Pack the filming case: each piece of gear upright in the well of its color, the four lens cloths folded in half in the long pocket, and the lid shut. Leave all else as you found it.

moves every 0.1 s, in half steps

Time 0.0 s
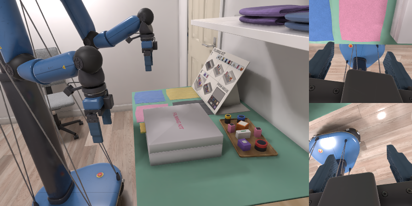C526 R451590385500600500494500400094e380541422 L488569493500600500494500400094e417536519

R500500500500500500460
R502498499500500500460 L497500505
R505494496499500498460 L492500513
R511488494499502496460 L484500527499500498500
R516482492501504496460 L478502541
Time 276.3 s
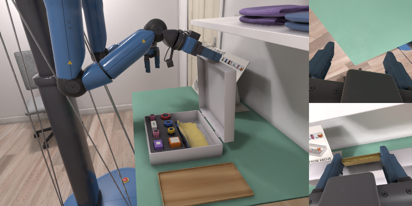C526 R549545430589544509510500401070e429553402 L492588549500600500445500417094e425553511

R451504495
R451506495499500504500
R451508495499500504500
R453512495499500504500
R453514495499500504500
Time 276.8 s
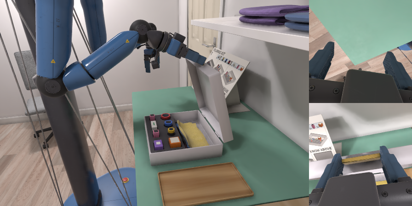C526 R536547429588547509511500401070e416549397 L492588549500600500445500417094e425553511

R453514495499500504500
R455516495499500504500
R455518497
R455520495
R457522496
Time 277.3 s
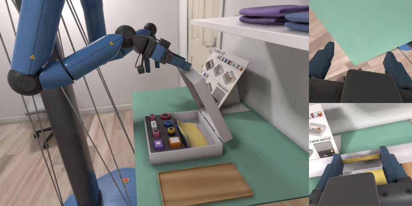C526 R524551427587548509511500401070e404543388 L492588548500600500445500417094e425554511

R457524496
R457526496498500502500
R459526496499500504500
R463526497497498507500 L500500500
R465526497
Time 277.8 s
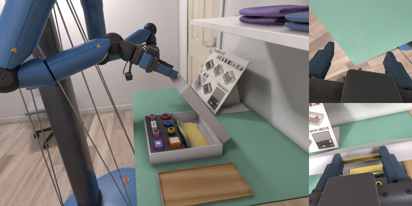C526 R513557426586549509511500401070e397535375 L492588548500600500445500417094e425554511

R467528497499500504500
R471526498499500506500
R477522497497500509500
R482518499497500509500
R486516500499502506500
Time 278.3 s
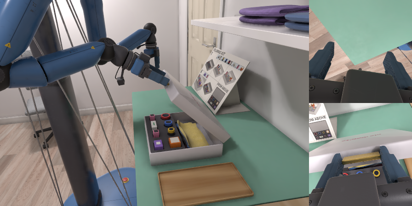C526 R504563425584554509511500401070e399530364 L492588548500600500445500417094e425554511

R490512500499500504500
R492510499499500504500
R494508501499500504500
hold
hold
hold
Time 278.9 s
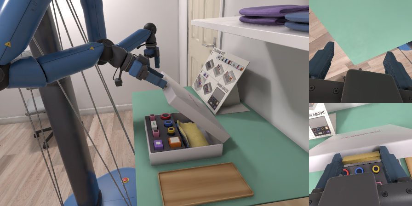C526 R503565425582556509511500401070e400529361 L492588548500600500445500417094e425554511

R498504500498500502500
R494508501
R492512499499500504500
R488514500499500506500
R482522499497500509500
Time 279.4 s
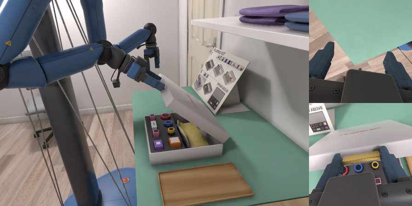C526 R500567425580559509511500401070e402528359 L492588548500600500445500417094e425554511

R478526499498500510500
R475532498498500514500
R471536498496500517500
R469540499498500516500
R471538498498500516500
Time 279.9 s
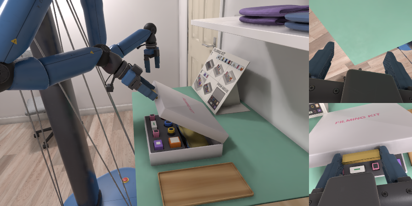C526 R493576424573568508511500401070e408527352 L492588548500600500445500417094e425554511

R473540498499500518500
R473542498497500519500
R475542498497500519500
R477542497499502518500
R478544499498500516500
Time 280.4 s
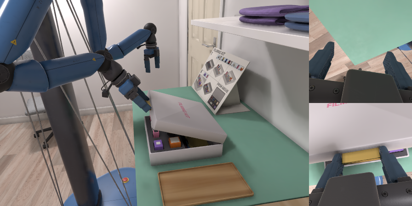C526 R486587423560579507511500401070e407528354 L492588548500600500445500417094e425554511

R480544499498500514500
R480542499498502512500
R482544499498500512500
R484542498500500512500
R486542498500500510500
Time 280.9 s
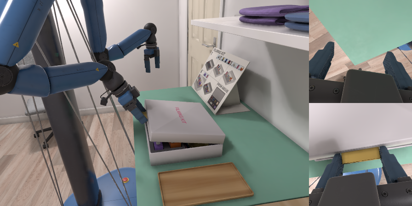C526 R481601423550586506511500401070e406530357 L492588548500600500445500417094e425554511

R488540500499500508500
R490534500499500508500
R492526499499500508500
R492522499499500506500
R494516499
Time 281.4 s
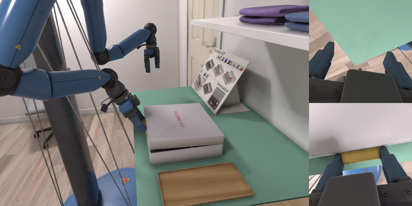C526 R479609423546589505511500401070e405531360 L492588548500600500445500417094e425554511

R496510501499502504500
R496502501
hold
hold
hold
R496502501
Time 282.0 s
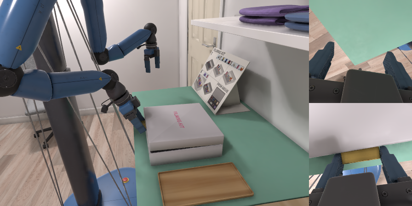C526 R479610423545589505511500401070e405532361 L492588548500600500445500417094e425554511

R496506501
R496506501499500504500
R496506501
R496506501
R496506501
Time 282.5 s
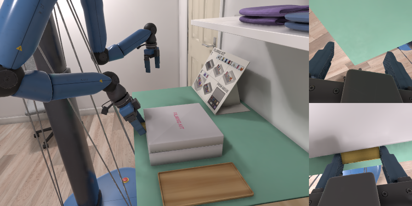C526 R479613422544590505511500401070e405533362 L492588548500600500445500417094e425554511

R496506501499500504500
R496506501
R496508501
R500500500500500500500
R498500500500500502500
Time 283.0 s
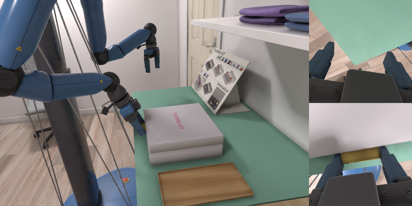C526 R479613422543590505511500401070e404533363 L492588548500600500445500417094e425553511

hold
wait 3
R496500501500500502520
hold
hold
hold
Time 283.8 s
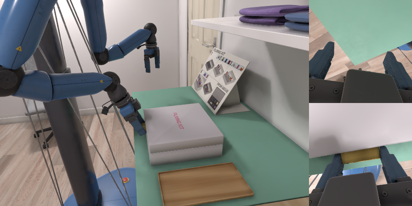C526 R479613422543590504511500401070e404533363 L492588548500600500445500417094e425554511

hold
R498498500
hold
hold
hold
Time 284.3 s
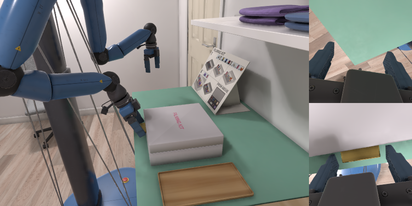C526 R478613422542591505511500401090e404533363 L492588548500600500445500417094e425554511

hold
hold
R500500500
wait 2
R498494500
R496488501
R496482499500502502500
R494478499
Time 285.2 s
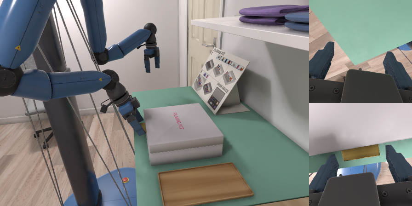C526 R478611422541591504510500401090e404532362 L492588548500600500445500417094e425554511

R496470499498502502500
R499466494499504506500
R509470491500508510500
R521476491500512514500
R535484491501514520500
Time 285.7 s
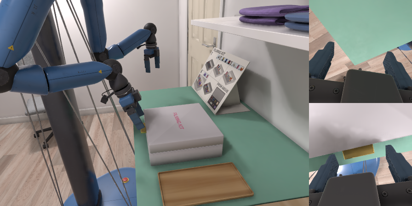C526 R479603421535594502504500400090e397533372 L492588548500600500445500417094e425554511

R543490488501516522500
R550494484500518524500
R552496480500520526460
R548494471502524524460
R543492463503528520460
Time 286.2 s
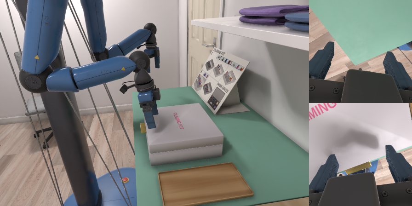C526 R492601415513599499486501401090e407546399 L492588549500600500445500417094e425554511

R532494455502532514500
R523494448499534508500
R516494445499534504460
R516494445501534504460
R516496443501536504470
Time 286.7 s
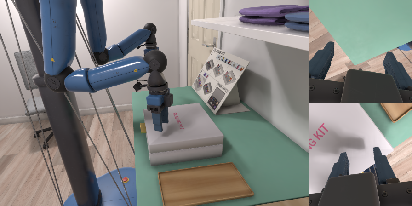C526 R498599403504600499458500409047e418550409 L492588549500600500445500417094e425553511

R516496443500536502500
R516496443500536502500
R516496443501534504500
R514494445501534504500
R510494446500536502500
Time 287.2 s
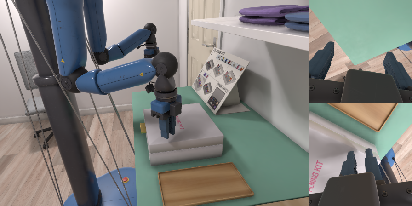C526 R503598386500600500428500431020e429553411 L492588549500600500445500417094e425554511

R501494449500536502500
R493494453498534502500
R485492456498534502500
R480492461500532500500
R479494465500530500500
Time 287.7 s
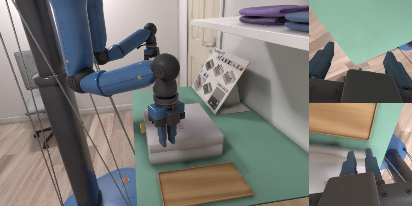C526 R501596373499600500409499458020e434553412 L492588548500600500445500417094e425554511

R477494469498528500500
R479494471498526500500
R482494474498522500500
R487496478498518500500
R489496483500516500500
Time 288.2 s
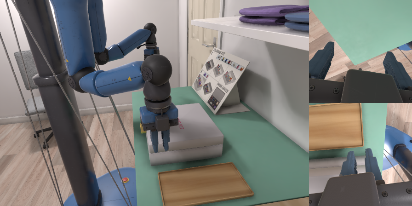C526 R496595365499600500402499480020e434553413 L492588548500600500445500417094e425554511

R490496487500512500500
R492498489500510500500
R495498491500508500500
R497498492500506500500
R497498496
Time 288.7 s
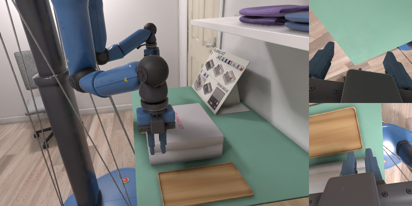C526 R494594362499600500401499489020e435553413 L492588548500600500445500417094e425554511

hold
R500500500
hold
L500500500
R500508500e500508500 L500508500e500508500
R500522500e500522500 L500522500e500522500
R500536500e500536500 L500534500e500536500
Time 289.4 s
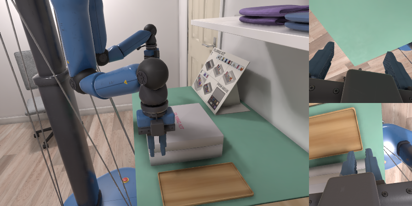C526 R494596362499600500401499489020e435555413 L492590548500600500445500417094e425556511

R500546500e500542500 L500546500e498542498
R500552500e498542500 L500552500e498542498
R500546500e500540500 L500546500e498540498
R500540500e500540500 L500540500e500540500
R500538500e500540500 L500538500e500540500
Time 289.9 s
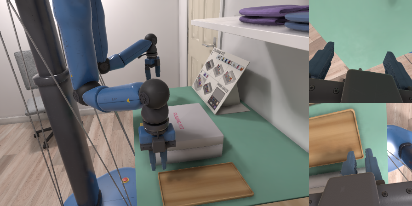C526 R494610362499600500401499489020e435567413 L492604548500600500445500417094e425567511

R500540500e500540500 L500540500e500540500
R500538500e500540500 L500538500e500540500
R498538500e500540500 L500538500e500540500
R500536500e500540500 L500536500e500540500
R500528500e502540498 L500528500e502540502
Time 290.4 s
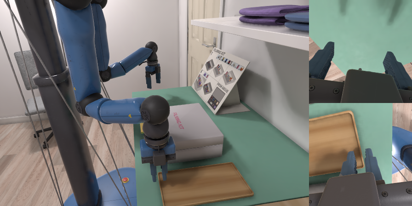C526 R494621362499600500401499489020e435578413 L492615548500600500445500417094e425578511

R500514500e502526498 L500512500e502526502
hold
hold
hold
hold
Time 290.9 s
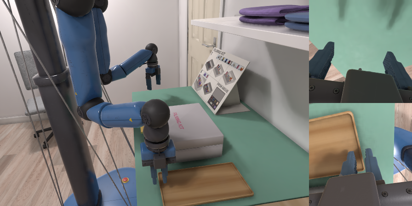C526 R494622362499600500401499489020e435581413 L492616548500600500445500417094e425581511

R500504500
R500510500
R500518500
R500524500
R500526500
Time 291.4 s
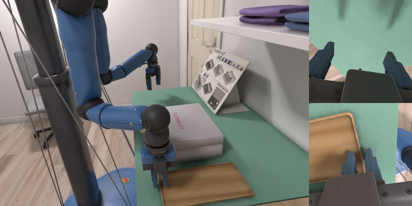C526 R494627362499600500401499489020e435581413 L492616548500600500445500417094e425581511

R500524500
R498520500
R498514500
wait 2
R500500500
hold
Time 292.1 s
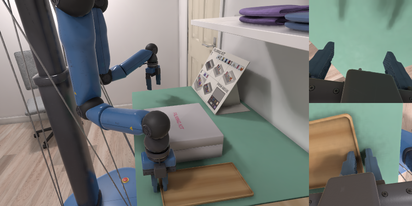C526 R494631362499600500401499489020e434581414 L492616548500600500445500417094e425581511

R500500500500500498480
hold
hold
hold
hold
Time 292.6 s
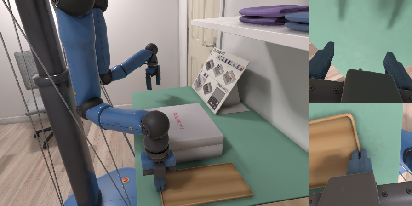C526 R494631362500600500401500489004e434581414 L492616548500600500445500417094e425581511

hold
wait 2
R504500499
R508500499
R512500500500498500500
R514500500 L500500500
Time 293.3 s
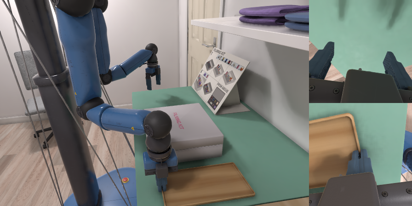C526 R495631362500600500401500489003e435581413 L492616548500600500445500417094e425581511

R516500500500498500500
R518500499500498500500
R520500499500496500500
R524500498500494500500
R530500496500494500500
